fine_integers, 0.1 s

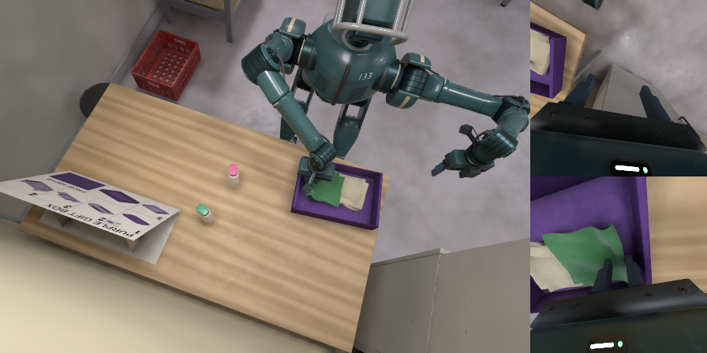R 437 6 865, 0 4 -100, 10 -99 -4, 24. L 324 403 994, 1 0 -100, -26 96 0, 80. Base. Camera 853 -87 1883, -34 -6 -94, -31 95 5
43672,636,86548,-31023,-1514,39,2389,32427,40348,99418,-4176,31051,-14,8006,0,0,0

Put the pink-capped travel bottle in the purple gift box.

43693,559,89100,-31327,-1532,-43,2388,32437,40329,99411,-4178,31054,-16,8006,-1,-2,1
